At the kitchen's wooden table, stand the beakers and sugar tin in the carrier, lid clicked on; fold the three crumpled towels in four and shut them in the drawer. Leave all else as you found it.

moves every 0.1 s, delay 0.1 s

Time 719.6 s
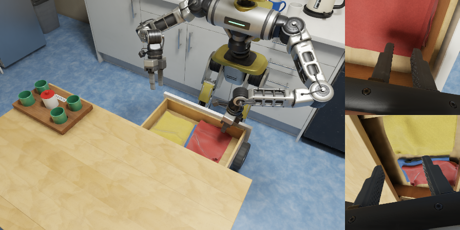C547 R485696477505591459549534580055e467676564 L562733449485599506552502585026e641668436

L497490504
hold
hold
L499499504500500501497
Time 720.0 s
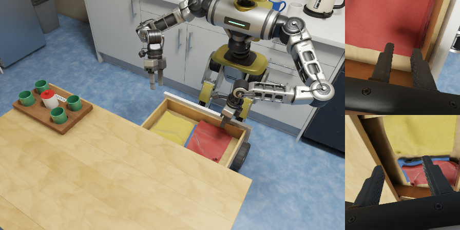C547 R485696477505591459549534580055e467676564 L561728451484599502552506585026e640667436

L497498508499500501500
L496497512498500501500
L496496517497500502500
L495495521496500503500
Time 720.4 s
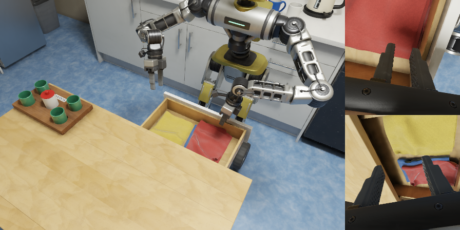C547 R485696477505591459549534580055e467676564 L559726455482598501552509585023e639668436

L494495524495500503500
L493495526494500503500
L493496527494500503500e481506500
L494499528494500503500
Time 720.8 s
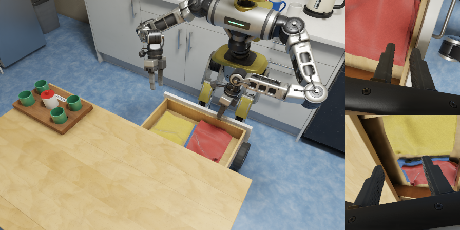C547 R485696477505591459549534580055e467676564 L557724464478597494551517584023e635671436

L494502528494500503500
L495506528494500503500
L497509527494500503500
L497511527494500503500
